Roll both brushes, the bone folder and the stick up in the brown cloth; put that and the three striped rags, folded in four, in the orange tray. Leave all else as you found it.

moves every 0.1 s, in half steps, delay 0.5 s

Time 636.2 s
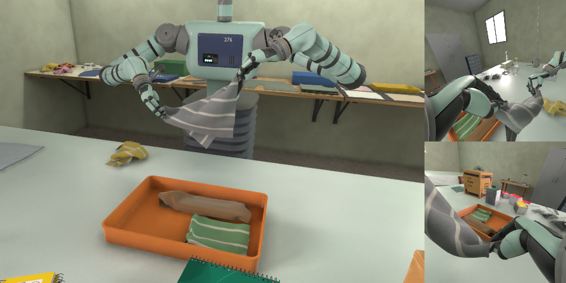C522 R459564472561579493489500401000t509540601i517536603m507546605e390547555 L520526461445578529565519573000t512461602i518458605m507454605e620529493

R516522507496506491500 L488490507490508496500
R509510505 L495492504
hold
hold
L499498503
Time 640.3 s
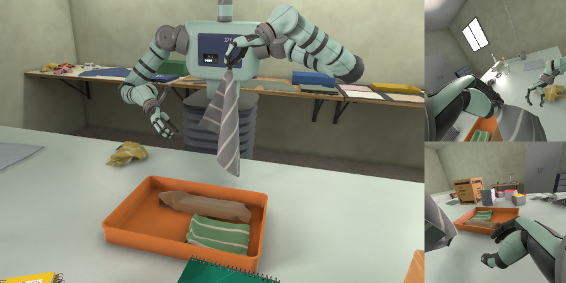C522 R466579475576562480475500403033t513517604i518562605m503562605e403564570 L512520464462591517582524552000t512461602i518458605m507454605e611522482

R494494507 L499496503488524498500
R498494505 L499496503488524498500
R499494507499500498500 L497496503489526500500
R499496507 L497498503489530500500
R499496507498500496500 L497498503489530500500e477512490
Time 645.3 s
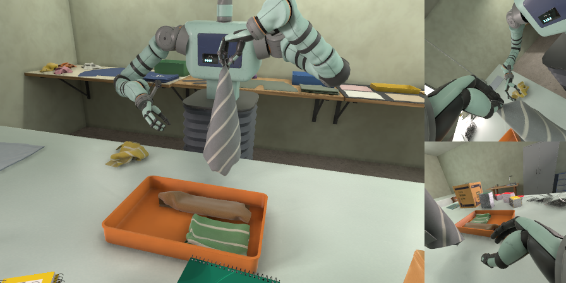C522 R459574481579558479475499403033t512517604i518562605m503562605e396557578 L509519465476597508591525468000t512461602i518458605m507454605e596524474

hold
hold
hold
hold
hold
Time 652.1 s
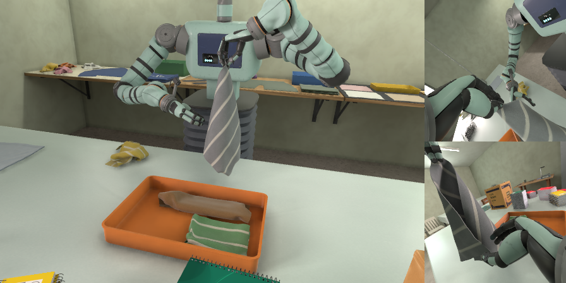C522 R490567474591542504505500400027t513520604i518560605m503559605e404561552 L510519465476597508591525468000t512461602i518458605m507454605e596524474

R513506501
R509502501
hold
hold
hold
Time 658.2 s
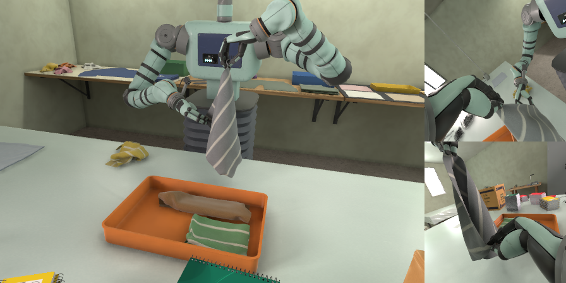C522 R493567475586550491492496400000t508541600i517538603m506546606e413569556 L510520460476595519595527485000t512461602i518458605m507454605e597523474

R482474503497516514500 L502504480512480502500e502514506
R482472503497516514500m498485491 L502506480512480502500
R481468501495520515500 L502508480512478504500
R479468502496520517500 L502510480512478504500
R481468501497520514500i499488492 L502512480510478504500
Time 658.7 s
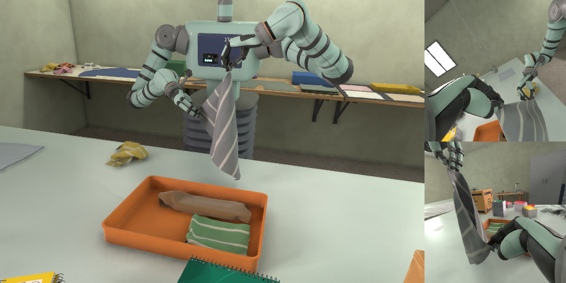C522 R486561475576560476477491403000t508541600i517538603m506546606e416571559 L511521453473592528596526507000t512461602i518458605m507454605e599522475

R480468499497520514500 L501512480509476507500
R480468499497520514500 L501512480509476505500
R482468499497520514500 L499514483507478506500
R484468498497518514500 L496514484505478507500
R483468496497518514500 L494516485504476505500
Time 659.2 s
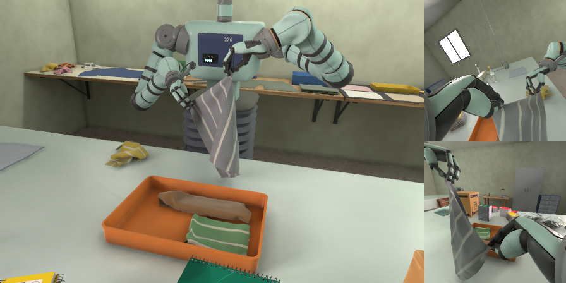C522 R481555475563568463463484408000t506542600i517534601m504546606e421573556 L511523448465588532593526527000t512461602i518458605m507454605e600526477

R482466494499518513500e526492459 L492518486504476505500
R482466494500518515500e514484451 L492520486502476506500
R484468493500518515500e511480452 L490520487500476506500m497513493
R484470493501516513500e510482457 L488520487502478504500
R487476495499512509500m501484491e511486469 L492514490502484504500
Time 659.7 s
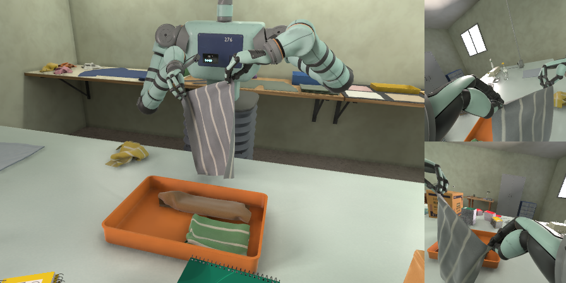C522 R475546473544574450449475418000t506543600i517533601m503546606e430574549 L511528441453583531582528550000t512461602i518458605m507455605e602530480

R492482497500508506500e514494481 L494510496499488503500m501513493
R496488502e511496489 Lt506473483
Re501498497
hold
hold
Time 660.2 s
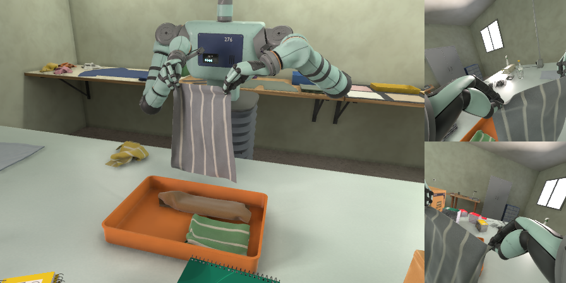C522 R469538471525579444439468427000t506543600i517533600m503546606e435570537 L508534436443579521567530567000t511461601i518458605m503455605e603535483

hold
hold
hold
hold
hold
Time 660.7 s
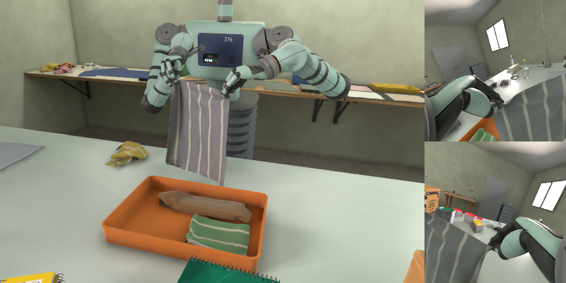C522 R469536470521580444438466429000t506543600i517533600m504547606e438569535 L508535435441579518563531571000t512460601i518458605m503455605e603537484

hold
hold
hold
hold
hold
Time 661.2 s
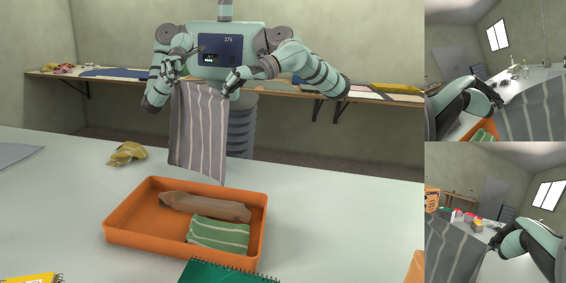C522 R469536470521580444438467429000t506543600i517533600m504547606e437569535 L508536435441579518563531571000t512460601i518458605m503455605e603537484

hold
hold
hold
hold
hold
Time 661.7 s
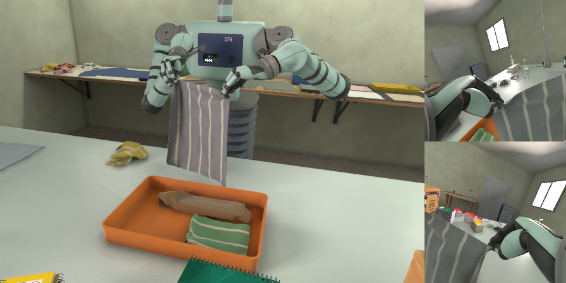C522 R468536470521580444438467429000t506543600i517533600m504547606e437569535 L508536435441579518563531571000t512460601i518458605m503455605e603537484

hold
hold
R498508501 L499508503500498500500
R498520501503502501500 L499522503
R498528501505502502500 L499530503499498498500
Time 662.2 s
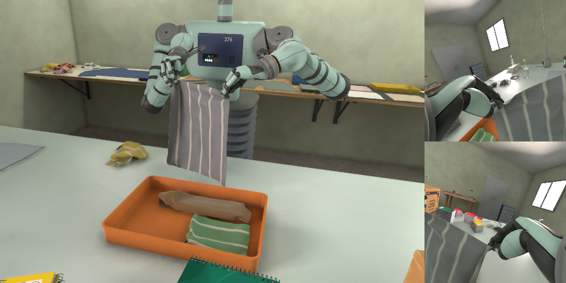C522 R469536470521580444438467429000t506543600i517533600m504547606e437569535 L508536435441579518563531571000t512460601i518458605m503455605e603537484

R500532500505502502500 L499534503498498496500
R504532505506502500500 L502534506
R509530511506500500500 L507530512501498497500
R515528522506500500500 L515528522502498495500
R523528529508502499500e515514520 L522526532504500494500
R526526532507502497500e519514520 L525526535506500493500
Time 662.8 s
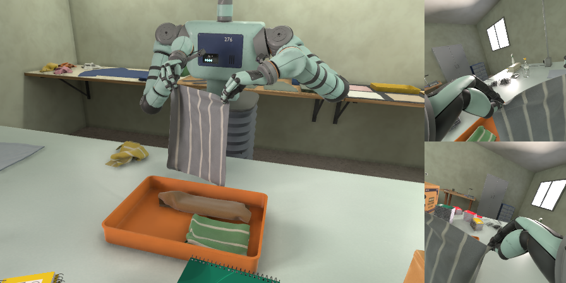C522 R468539470520581445437467429000t506543600i517533600m504547606e435570537 L508539435441579518563531571000t512460601i518458605m503455605e603539485

R526526532507500497500 L527526534506500493500
R524528531507500497500 L526528531504500494500e521508526
R523530529507500497500 L522528528504500494500e517510525
R522530528507500497500 L520528528503500492500
R520530527507500497500 L520528528503500492500
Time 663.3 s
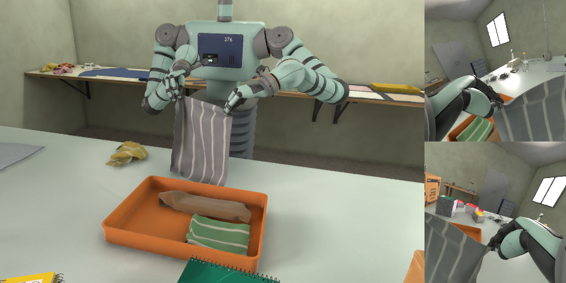C522 R472550473520584450436472428000t506543600i517533600m504547606e437573542 L511550439444581518563528573000t512460601i518458605m503455605e607543490

R520530528506500498500 L520530528504500494500
R522530528506500498500 L520530528504500494500
R521528526507500495500 L522528528504500494500
R520528527507500497500e504506520 L520526527504500494500
R520528527507500497500e503506518 L520526527503500492500
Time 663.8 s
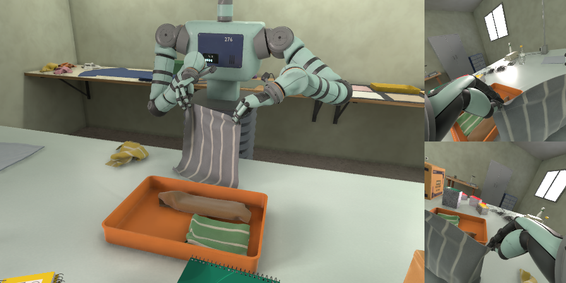C522 R479558481522587455435479427000t506543600i517533600m504547607e441577550 L518558447449583521564521574000t512460601i518458605m503455605e613544497

R520528527507500497500e507506521 L520526528503500492500
R520528528507500497500e509506522 L520528528503500492500
R523528529507500497500 L522528528503500492500
R522526528507500497500 L520526528504500494500i497522487
R519524525507500497500 L520522527504500494500
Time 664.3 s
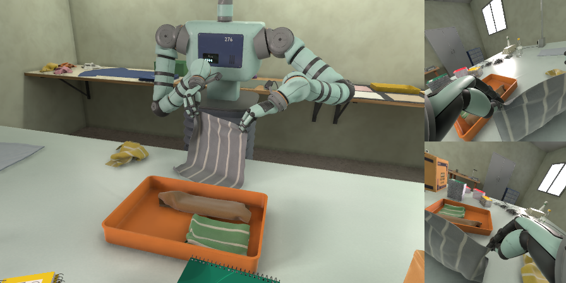C522 R486567489524589460435484426000t506543600i517533600m504547607e443579557 L524567455453585524565515575000t512460601i518458605m503455605e619545504

R513518521506500498500 L515518520502500495500
R508512514504500498500 L508512514502500495500
R503504507 L504504509
R502500504
hold
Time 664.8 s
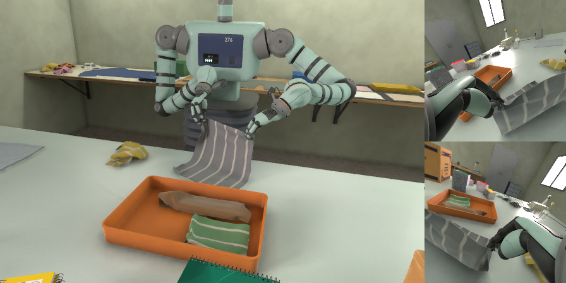C522 R492576496526591466434491425000t506544599i517533600m504547607e445580563 L531576462459587526565508575000t512460601i518458605m503455605e623545511

hold
hold
hold
R497496503
L496496502
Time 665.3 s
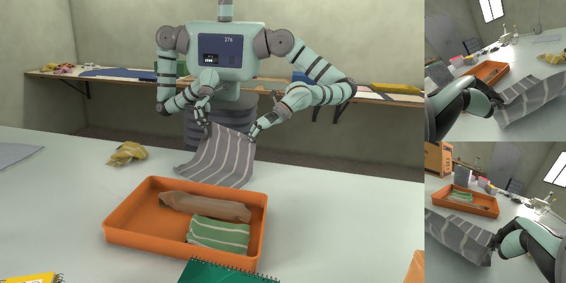C522 R495579499527591469434494425000t506544599i517533600m504547607e446581566 L533579465461588528565505576000t512460601i518458605m504455605e625544513

R497498503
hold
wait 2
R493500494502500499500 L493498494
R488500486504498498500 L488502487501500497500
R480502478503498497500e480496482 L485504480502500495500
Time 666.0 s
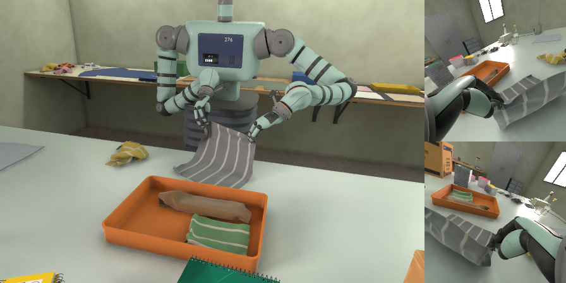C522 R494579499527591469434494425000t506544599i517533600m504547607e446581566 L533579465461588528565505576000t512460601i518458605m504455605e625544513

R476506473505498496500e474494478 L481506475501498493500
R474510469507498495500 L478508472503498492500
R474510468507498495500 L478510472503498492500i497522487
R474512469506498498500 L479512474501496493500
R476512473506496498500 L480512473501498493500
R477514475506496498500e470490480 L481514475501498493500
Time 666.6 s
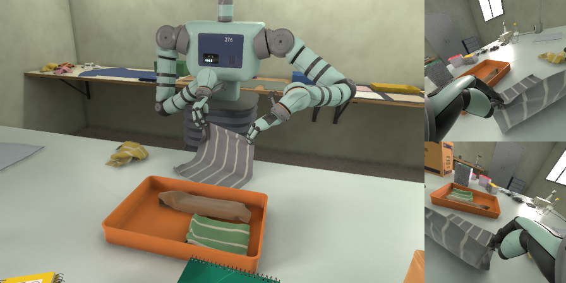C522 R492580496528591471435497424000t506543599i517533600m504547607e444580564 L531580462463588529566503575000t512460601i518458605m504455605e622545510

R479520474506498498500e468490481 L482518477501498493500
R479524474506498498500e471490482 L483524479501496493500
R479526476506498498500e472490484 L483526479501496493500
R479528476506498498500 L483526479501498493500
R479530476506496498500 L485528480501498491500
